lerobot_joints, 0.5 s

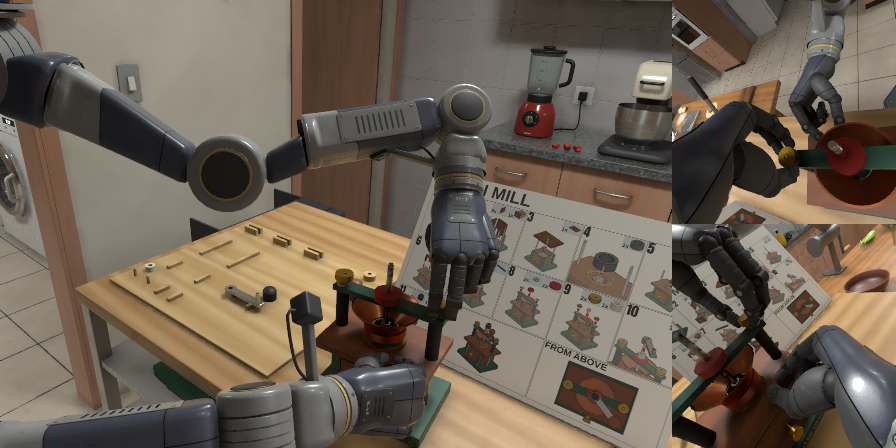R joints 66 -19 -61 99 37 -32 16, 512 -36 987, 44 80 -41, 88 -48 1, 0, tips 19 34 124, 17 55 124, 6 44 73, -10 40 64, -21 40 58. L joints -18 70 13 30 25 -105 -94, 571 -30 1064, 0 -1 -100, 40 92 -1, 17, tips 16 -31 124, 24 -63 125, 6 -63 125, -10 -42 56, -22 -42 52. Torso joints 702. Base. Camera 270 -473 1392, 31 86 -40, 94 -33 3
{"right_j1.pos": 65.5, "right_j2.pos": -19.1, "right_j3.pos": -61.5, "right_j4.pos": 98.7, "right_j5.pos": 37.5, "right_j6.pos": -32.1, "right_j7.pos": 15.6, "right_grip.pos": 0, "right_thumb_x.pos": 18.6, "right_thumb_y.pos": 34.2, "right_thumb_z.pos": 123.8, "right_index_x.pos": 17.4, "right_index_y.pos": 54.7, "right_index_z.pos": 123.6, "right_middle_x.pos": 6.3, "right_middle_y.pos": 43.8, "right_middle_z.pos": 72.8, "right_ring_x.pos": -9.7, "right_ring_y.pos": 40.1, "right_ring_z.pos": 64.4, "right_little_x.pos": -21.5, "right_little_y.pos": 39.5, "right_little_z.pos": 58.4, "left_j1.pos": -17.7, "left_j2.pos": 70.3, "left_j3.pos": 13.1, "left_j4.pos": 29.6, "left_j5.pos": 25.3, "left_j6.pos": -104.8, "left_j7.pos": -94.1, "left_grip.pos": 18, "left_thumb_x.pos": 15.5, "left_thumb_y.pos": -30.9, "left_thumb_z.pos": 123.9, "left_index_x.pos": 23.7, "left_index_y.pos": -63.0, "left_index_z.pos": 124.8, "left_middle_x.pos": 6.3, "left_middle_y.pos": -63.3, "left_middle_z.pos": 124.5, "left_ring_x.pos": -10.1, "left_ring_y.pos": -42.0, "left_ring_z.pos": 56.3, "left_little_x.pos": -21.7, "left_little_y.pos": -41.6, "left_little_z.pos": 51.5, "t1.pos": 702.3, "forward.pos": 0.0, "left.pos": 0.0, "turn_left.pos": 0.0}

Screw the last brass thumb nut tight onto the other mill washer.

{"right_j1.pos": 66.0, "right_j2.pos": -18.8, "right_j3.pos": -62.1, "right_j4.pos": 97.6, "right_j5.pos": 36.7, "right_j6.pos": -32.1, "right_j7.pos": 15.8, "right_grip.pos": 3, "right_thumb_x.pos": 15.5, "right_thumb_y.pos": 33.3, "right_thumb_z.pos": 124.0, "right_index_x.pos": 15.4, "right_index_y.pos": 60.0, "right_index_z.pos": 125.3, "right_middle_x.pos": 6.3, "right_middle_y.pos": 43.8, "right_middle_z.pos": 72.9, "right_ring_x.pos": -9.8, "right_ring_y.pos": 40.5, "right_ring_z.pos": 64.0, "right_little_x.pos": -21.3, "right_little_y.pos": 39.5, "right_little_z.pos": 58.5, "left_j1.pos": -17.5, "left_j2.pos": 70.9, "left_j3.pos": 13.0, "left_j4.pos": 28.6, "left_j5.pos": 25.3, "left_j6.pos": -104.5, "left_j7.pos": -94.7, "left_grip.pos": 3, "left_thumb_x.pos": 15.4, "left_thumb_y.pos": -31.9, "left_thumb_z.pos": 123.9, "left_index_x.pos": 23.7, "left_index_y.pos": -62.0, "left_index_z.pos": 124.8, "left_middle_x.pos": 6.3, "left_middle_y.pos": -62.3, "left_middle_z.pos": 124.6, "left_ring_x.pos": -10.5, "left_ring_y.pos": -41.6, "left_ring_z.pos": 56.7, "left_little_x.pos": -21.3, "left_little_y.pos": -41.6, "left_little_z.pos": 51.4, "t1.pos": 701.6, "forward.pos": 0.0, "left.pos": 0.0, "turn_left.pos": 0.0}
